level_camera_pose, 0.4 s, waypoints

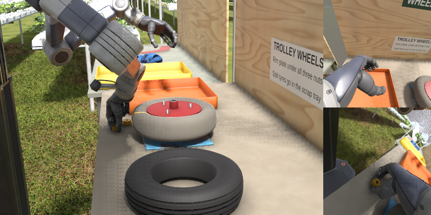R -162 443 1257, 0 100 0, -45 0 90, 19, tips 15 31 124, 24 65 125, 6 65 124, -10 43 56, -22 42 50. L 6 218 1562, 30 73 -61, -92 6 -38, 63, tips 15 -8 124, 21 -86 125, 4 -86 125, -12 -87 122, -28 -89 109. Base. Camera 457, -1 29 96, 100 3 0
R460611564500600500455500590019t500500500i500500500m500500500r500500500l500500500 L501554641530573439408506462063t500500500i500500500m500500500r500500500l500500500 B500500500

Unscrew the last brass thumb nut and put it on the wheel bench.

R460610564500600500460500592024t500497500i500503500m500503500 L502554641530573439408506462064
